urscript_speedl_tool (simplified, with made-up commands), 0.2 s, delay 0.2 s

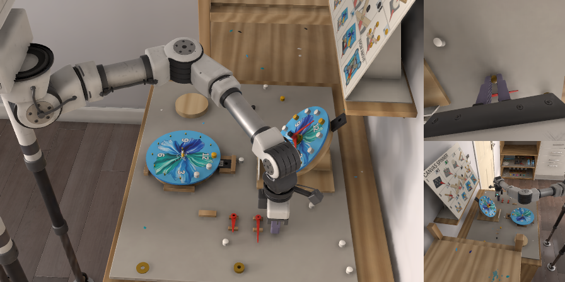R 139 1059 795, 1 100 -1, -8 -1 -100, 13. Base. Camera 1089, -1 70 72, 100 1 0

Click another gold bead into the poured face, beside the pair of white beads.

speedl(in_tool([-0.163, -0.082, -0.090, 0.00, 0.00, 0.00]), a=5)
rq_move(255)
set_base([0.000, 0.000, 0.00])
